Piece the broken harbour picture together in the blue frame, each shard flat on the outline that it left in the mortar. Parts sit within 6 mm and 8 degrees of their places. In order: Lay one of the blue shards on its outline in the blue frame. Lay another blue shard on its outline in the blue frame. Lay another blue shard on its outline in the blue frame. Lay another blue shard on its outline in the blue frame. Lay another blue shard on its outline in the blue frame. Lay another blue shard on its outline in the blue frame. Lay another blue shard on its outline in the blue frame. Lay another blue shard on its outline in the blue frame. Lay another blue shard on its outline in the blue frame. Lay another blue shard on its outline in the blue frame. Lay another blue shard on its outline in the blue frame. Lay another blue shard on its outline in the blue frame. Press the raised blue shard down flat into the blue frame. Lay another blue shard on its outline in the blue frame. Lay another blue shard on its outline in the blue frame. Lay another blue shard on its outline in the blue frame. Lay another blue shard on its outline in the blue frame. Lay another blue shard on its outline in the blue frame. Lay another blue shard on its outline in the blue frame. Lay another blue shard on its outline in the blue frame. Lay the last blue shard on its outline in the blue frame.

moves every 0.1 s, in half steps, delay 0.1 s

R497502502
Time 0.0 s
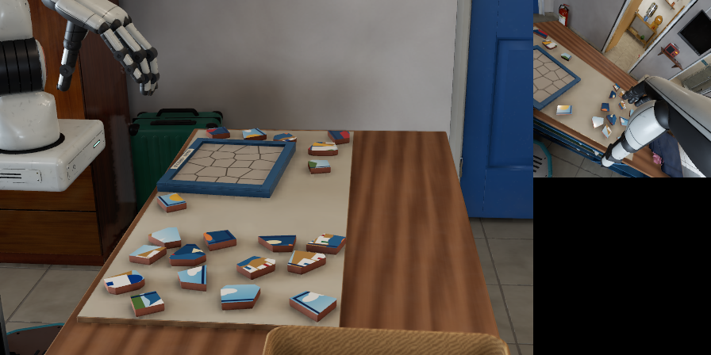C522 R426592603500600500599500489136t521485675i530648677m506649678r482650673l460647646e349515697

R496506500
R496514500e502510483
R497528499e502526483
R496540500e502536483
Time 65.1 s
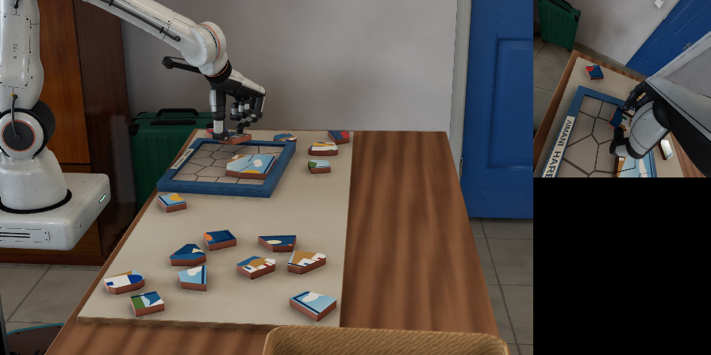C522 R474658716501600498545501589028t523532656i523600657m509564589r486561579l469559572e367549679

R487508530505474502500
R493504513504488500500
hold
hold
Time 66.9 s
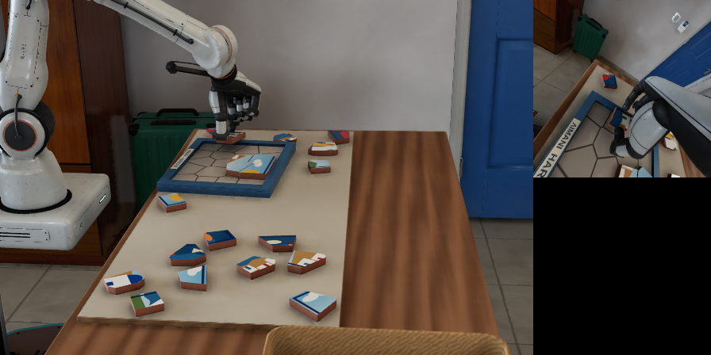C522 R472661723500600500525500597028t523533655i524600657m509564589r486561579l469559572e372550680

hold
R499502498500502500500
R499504498502506499500
R499508498
R499510498502502499500
R499510498
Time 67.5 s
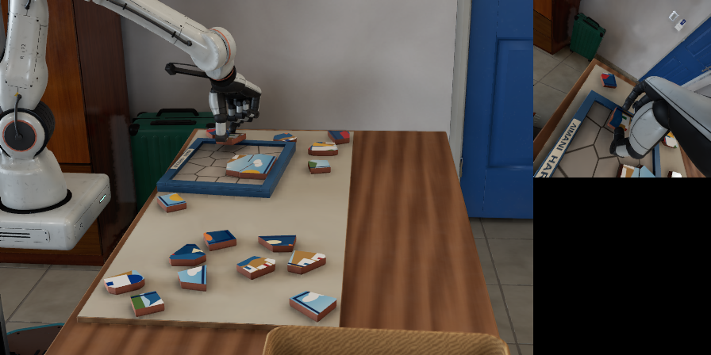C522 R472661723501600501528499596028t523533655i524600657m509564589r486561579l469559572e372550680

R497510499
R497510499
R497510499
R497510499
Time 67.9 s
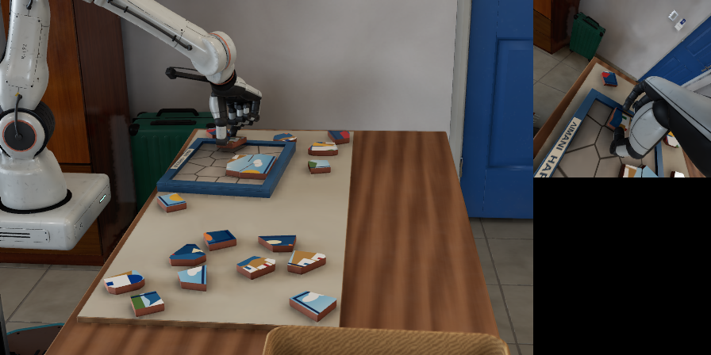C522 R472664723501600501528499596028t523533655i524600657m509564589r486561579l469559572e373550680

hold
R497504499
hold
hold
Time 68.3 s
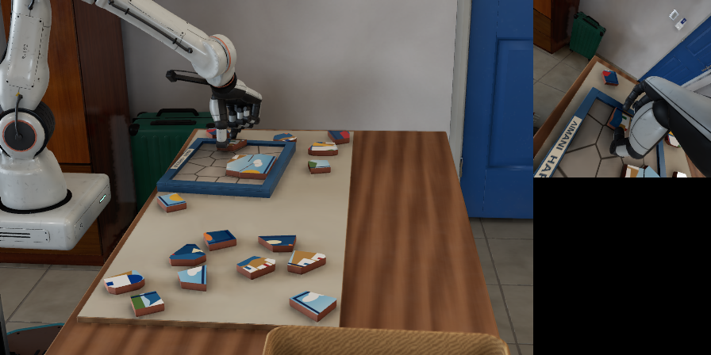C522 R472665723501600501528499596028t523533655i524600657m509564589r486561579l469559572e374550680

hold
Rt501509497i501491497
Rt500501500i500498500
Rt500499502i500501502
Rt498499503i499502504
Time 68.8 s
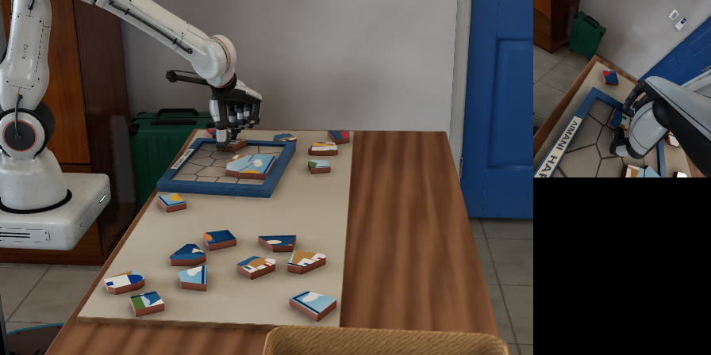C522 R472665723501600501528499596028t523533655i524600658m509564589r486561579l469559572e374550680

Rt498498504i499503505
Rt498495509i498504508m500498507r500497504l501498505
R497500499t496496508i498505507m500499508r500496506l500498505
Rt497497506i498506506m500501510r500497509l501498508
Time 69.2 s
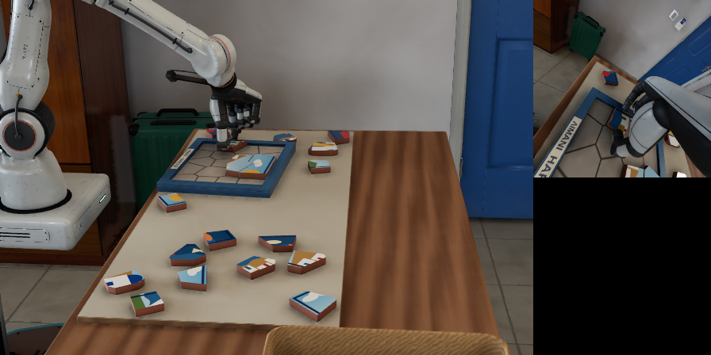C522 R472665723501600502528498596032t521528663i523602665m509562593r486559582l469557575e374550680

Rt501499502i498508504m500500509r500499507
Rt502499500i498509503m500499507r500499505l500500504
R497508499t503499500i498509503m500499505r500500503l500500502
R497506499t501498500i497510503r500500503l500500502
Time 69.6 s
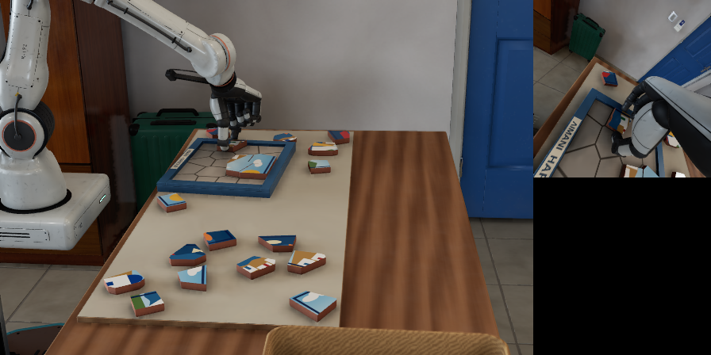C522 R472664723501600502528497596035t521527667i522603667m509562603r486557590l469556582e374550680

R497502499i497510503r500500503l501500502
R497496499i498510502
R504488500l501499501
R525480500498498501500i500501499
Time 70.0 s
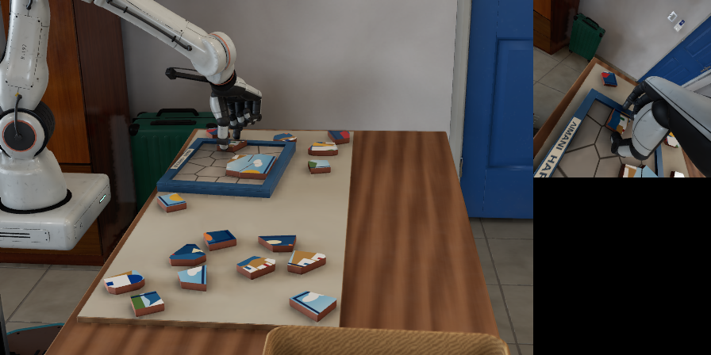C522 R472663723501600502528498596041t522525667i520613670m509562605r486557594l470556584e373550680

R554476498i501495498
R590480498500496500500i502494498
R614484499500494500500
R624490497500494500500
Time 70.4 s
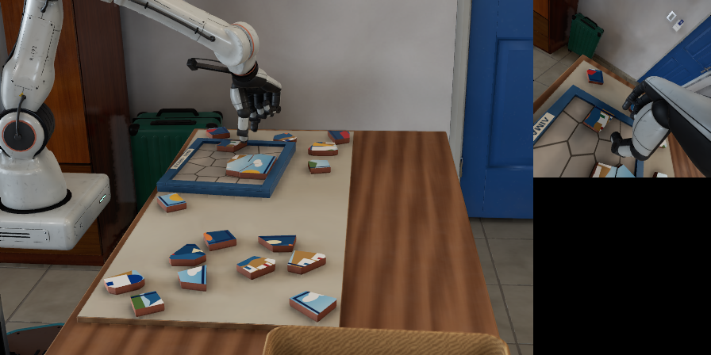C522 R488658723500600501525499597039t521525667i521609668m509562605r486557594l470555584e383553681

R620496498499494498500i500499500
R614504496499494498500
R610512496501494497500
R601520497501496497500
